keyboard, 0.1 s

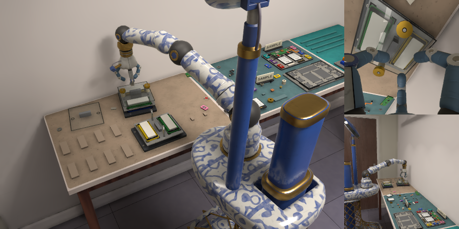R -240 926 1365, 0 100 0, -31 0 95, 47, tips 0 -31 133, 27 16 133, -27 16 133. Base. Camera 1046, -2 64 77, 100 4 0

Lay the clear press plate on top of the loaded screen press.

B 4 26 0.0
